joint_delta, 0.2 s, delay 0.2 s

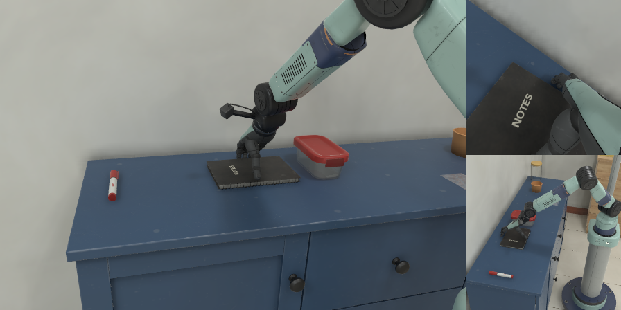R joints 41 46 -32 88 20 22 18, 292 -579 5, 6 9 -99, -4 -99 -9, 96, tips 15 -37 106, 21 130 107, 4 131 108, -13 131 105, -31 125 83. Camera 570 279 406, -25 -90 -37, -97 25 3

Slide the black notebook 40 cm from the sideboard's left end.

R484486493523497495506500t500500501i500500500m500500500r500500500l500500499
